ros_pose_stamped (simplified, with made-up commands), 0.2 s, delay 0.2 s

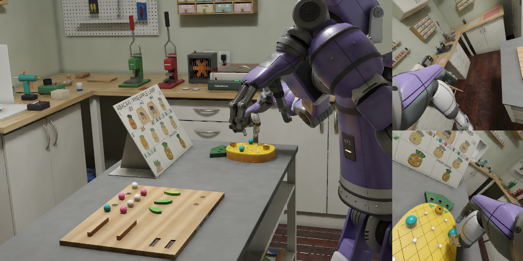R -59 -784 941, 0 -2 -100, 48 -88 2, 18, tips 14 24 124, 15 71 125, 7 44 67, -10 42 60. L 427 234 1282, 0 0 -100, -100 0 0, 96, tips 15 12 123, 21 -106 124, 4 -106 125, -13 -107 122. Base. Camera 954 1235 1569, -35 -90 -26, -93 37 -4
right_pose: {position: {x: -0.0594, y: -0.7839, z: 0.9408}, orientation: {x: 0.969, y: 0.246, z: -0.004, w: 0.010}}
right_gripper: {position: 0.0184}
right_thumb: {thumb_x: 0.0143, thumb_y: 0.0240, thumb_z: 0.1242}
right_index: {index_x: 0.0153, index_y: 0.0709, index_z: 0.1253}
right_middle: {middle_x: 0.0067, middle_y: 0.0438, middle_z: 0.0674}
right_ring: {ring_x: -0.0102, ring_y: 0.0418, ring_z: 0.0597}
left_pose: {position: {x: 0.4267, y: 0.2342, z: 1.2815}, orientation: {x: -0.707, y: 0.707, z: 0.000, w: 0.003}}
left_gripper: {position: 0.0960}
left_thumb: {thumb_x: 0.0151, thumb_y: 0.0120, thumb_z: 0.1231}
left_index: {index_x: 0.0211, index_y: -0.1057, index_z: 0.1242}
left_middle: {middle_x: 0.0040, middle_y: -0.1062, middle_z: 0.1253}
left_ring: {ring_x: -0.0125, ring_y: -0.1069, ring_z: 0.1215}
base: {forward: 0.0000, left: 0.0000, turn_left: 0.000}

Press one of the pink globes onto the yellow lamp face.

right_pose: {position: {x: 0.0301, y: -0.7366, z: 0.9613}, orientation: {x: 0.957, y: 0.289, z: -0.003, w: 0.007}}
right_gripper: {position: 0.0193}
right_thumb: {thumb_x: 0.0144, thumb_y: 0.0231, thumb_z: 0.1242}
right_index: {index_x: 0.0154, index_y: 0.0700, index_z: 0.1253}
right_middle: {middle_x: 0.0057, middle_y: 0.0440, middle_z: 0.0740}
right_ring: {ring_x: -0.0102, ring_y: 0.0405, ring_z: 0.0656}
left_pose: {position: {x: 0.4268, y: 0.2344, z: 1.2813}, orientation: {x: -0.707, y: 0.707, z: 0.000, w: 0.002}}
base: {forward: 0.0000, left: 0.0001, turn_left: 0.000}
